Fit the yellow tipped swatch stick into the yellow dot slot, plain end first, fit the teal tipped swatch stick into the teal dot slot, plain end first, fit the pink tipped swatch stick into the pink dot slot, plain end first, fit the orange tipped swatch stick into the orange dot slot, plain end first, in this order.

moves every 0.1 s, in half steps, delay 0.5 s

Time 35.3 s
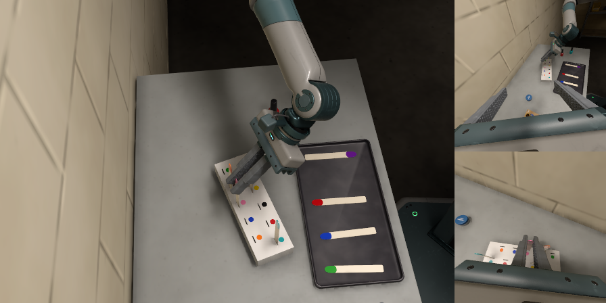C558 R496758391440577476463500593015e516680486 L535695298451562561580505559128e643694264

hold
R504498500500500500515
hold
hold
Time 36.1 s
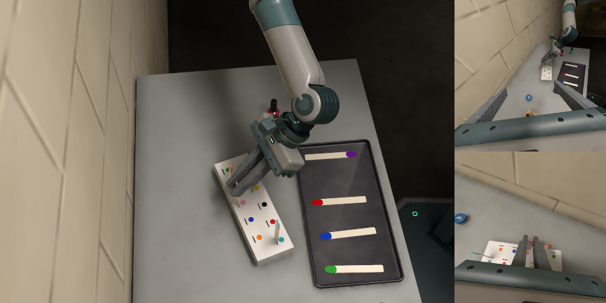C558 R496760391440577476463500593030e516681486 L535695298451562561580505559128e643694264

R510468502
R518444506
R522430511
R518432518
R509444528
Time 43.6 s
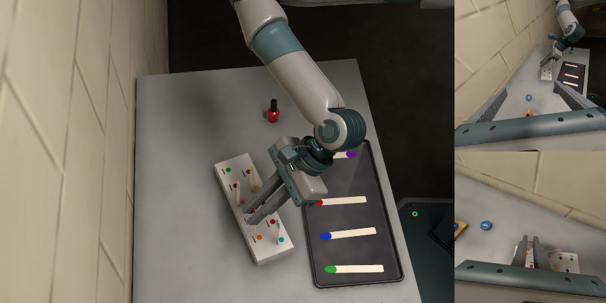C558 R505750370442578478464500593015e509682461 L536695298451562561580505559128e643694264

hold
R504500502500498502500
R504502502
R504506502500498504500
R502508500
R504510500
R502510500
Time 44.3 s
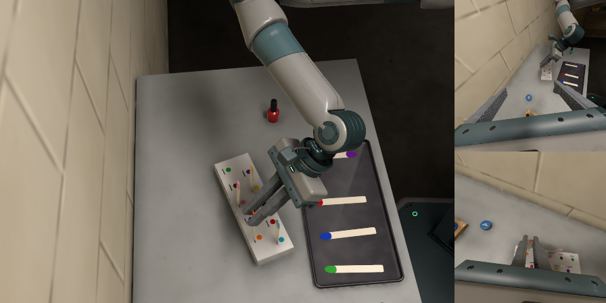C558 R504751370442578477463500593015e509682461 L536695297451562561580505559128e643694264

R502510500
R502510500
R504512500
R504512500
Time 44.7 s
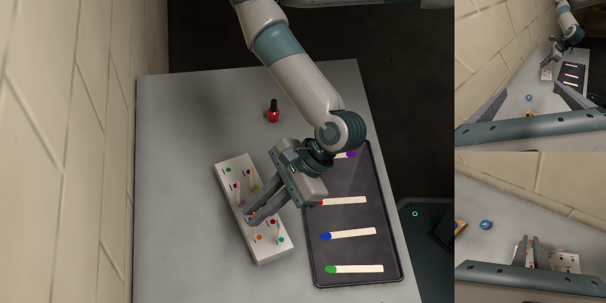C558 R505752370441577477463499593015e509683461 L536695298451562561580505559128e643694264

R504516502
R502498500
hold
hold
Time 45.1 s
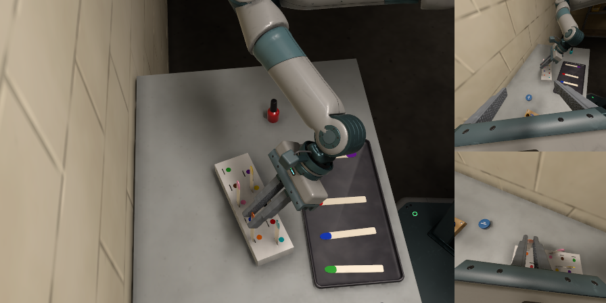C558 R504754370441577477463499593015e509684461 L536695298451562561580505559128e643694264

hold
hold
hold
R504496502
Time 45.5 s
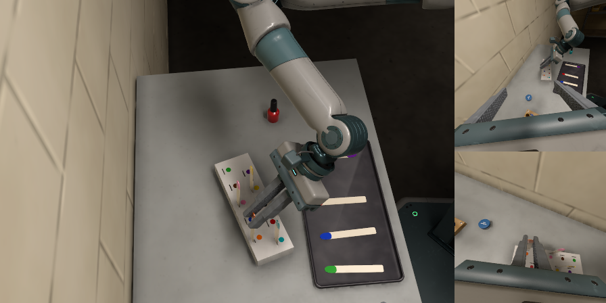C558 R505754370441577477463499593015e509685461 L536695297451562561580505559128e643694264

R506494502
R506492504
R504494502
R502498502
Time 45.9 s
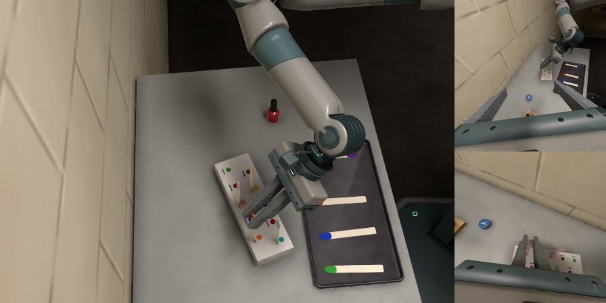C558 R504754370441577477463499593015e509685461 L536695297451562561580505559128e643694264

R502504500
R504508500
R504510500
R504512500
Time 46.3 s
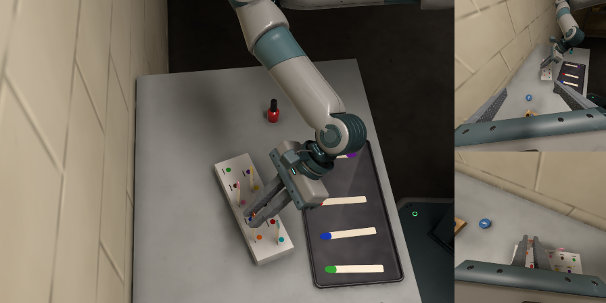C558 R505753371441577477463499593015e509684461 L536695297451562561580505559128e643694264

R502516500
R502498500
hold
hold
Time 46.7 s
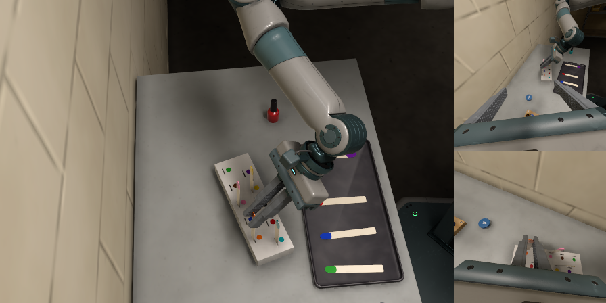C558 R505754371440577477463499593015e509685461 L536695298451562561580505559128e643694264

hold
hold
hold
hold
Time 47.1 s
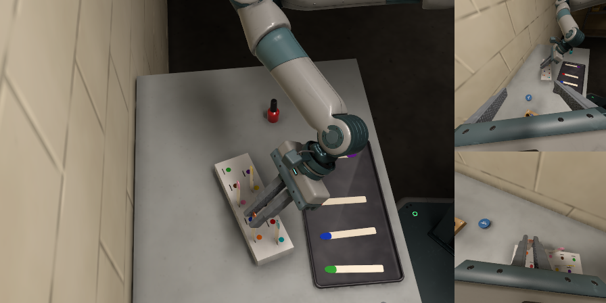C558 R505754370441577477463499593015e509685461 L535695297451562561580505559128e643694264

R502494500498500496500
hold
hold
R504498500
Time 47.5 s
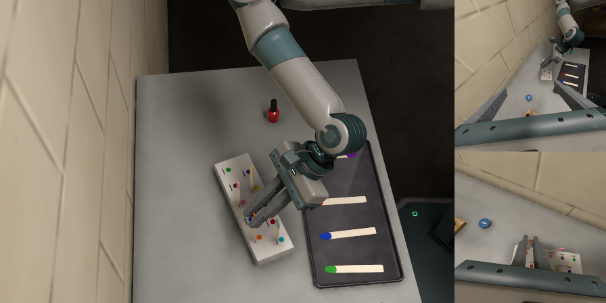C558 R505754370441577477463499593015e509685461 L536695297451562561580505559128e643694264

R504502500
R502508500
R502510500
R502510500
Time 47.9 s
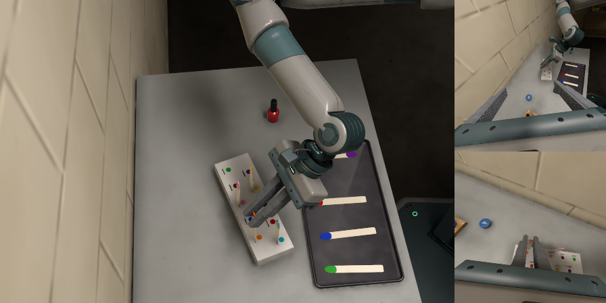C558 R505753370442578476463501593015e509684462 L535695297451562561580505559128e643694264

R504510500
R502510500
R502510500
R502510500
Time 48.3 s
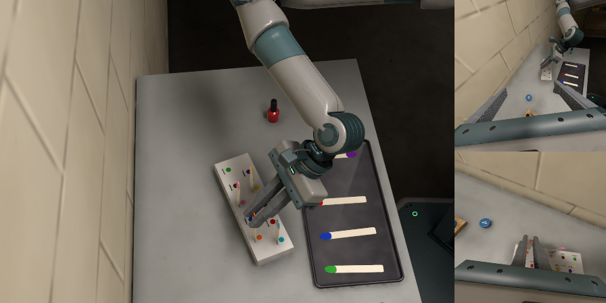C558 R505755370442578476463501593015e510685462 L536695297451562561580505559128e643694264

R502510500
R504510500
R502510500
R502508500
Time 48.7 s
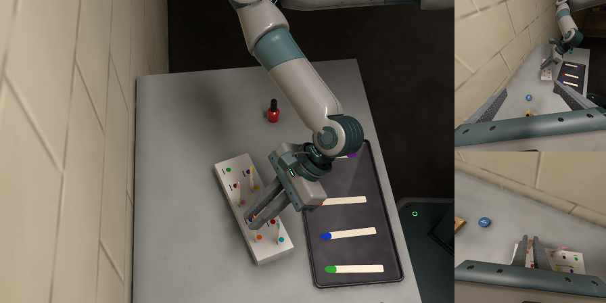C558 R505757370442578476463501593015e510686462 L536695297451562561580505559128e643694264

R502506500
R504504500
hold
hold
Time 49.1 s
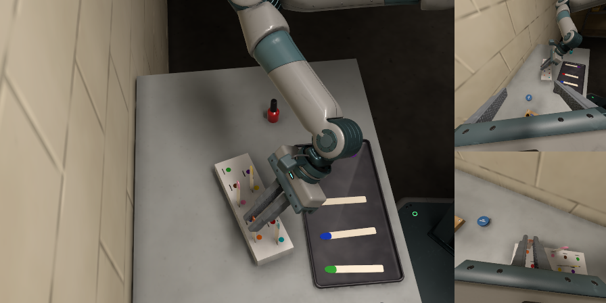C558 R505759370442578476463501593015e510687462 L536695297451562561580505559128e643694264

R502498500
hold
hold
hold
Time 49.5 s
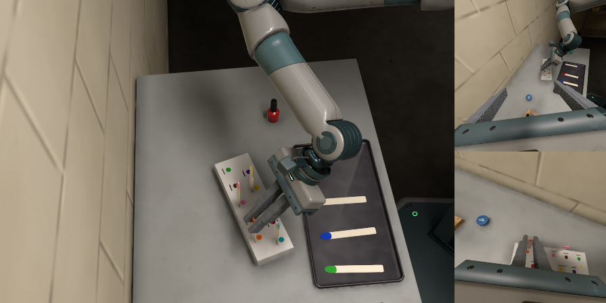C558 R505760370442578476463501593015e510688462 L536695297451562561580505559128e643694264

R502498500500500500515
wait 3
R504496500
R506484502
R510468504
R514444506e494472500
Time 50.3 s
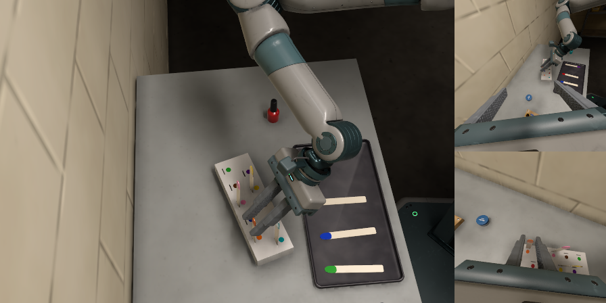C558 R505760370443578476463501593030e510688462 L536695297451562561580505559128e643694264

R518422508e492460500
R516402516e492446510
R511392524
R503396534
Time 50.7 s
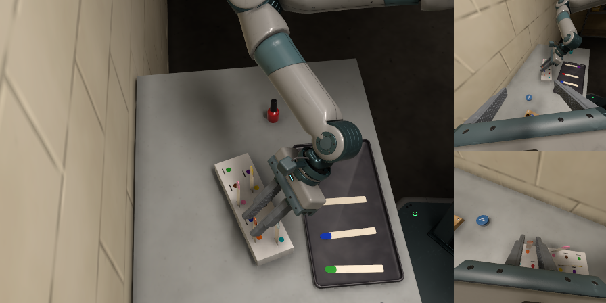C558 R505759370443578476463501593030e510687462 L535695297451562561580505559128e643694264

R497408536
R495430532
R495450522
R498472512
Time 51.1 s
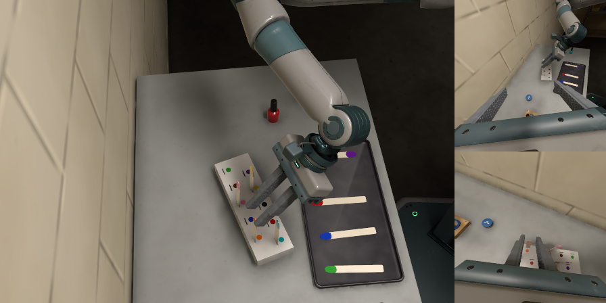C558 R508744373442578476462501593030e509679465 L536695297451562561580505559128e643694264

R500486504
hold
hold
hold
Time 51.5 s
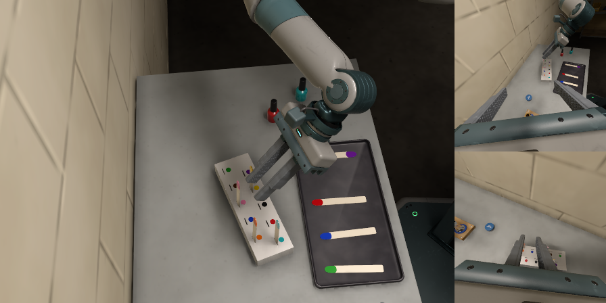C558 R507730378443578476462501593030e510673471 L536695298451562561580505559128e643694264

hold
hold
hold
hold
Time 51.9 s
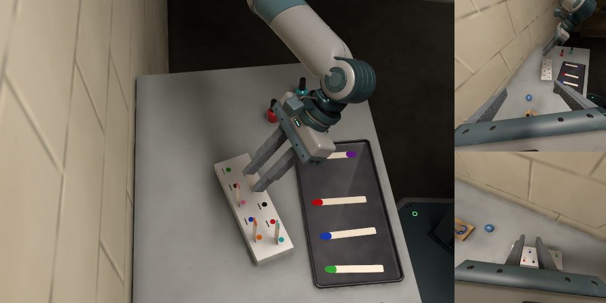C558 R506729379443578476463501593030e510672472 L535695297451562561580505559128e643694264

hold
hold
hold
hold
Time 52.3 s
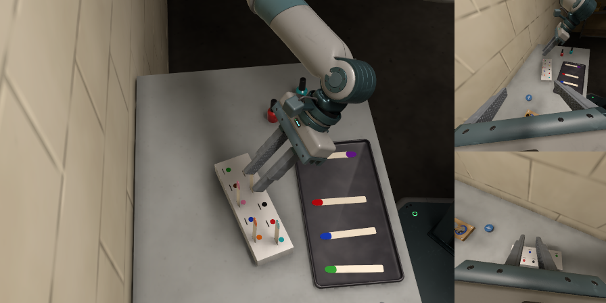C558 R506729379442578476463501593030e510672472 L535695298451562561580505559128e643694264

hold
hold
hold
hold
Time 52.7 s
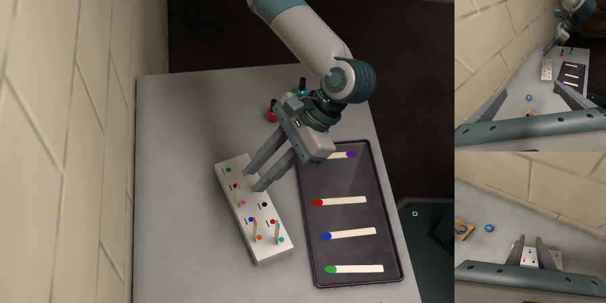C558 R506729379443578476463501593030e510672472 L535695298451562561580505559128e643694264

done
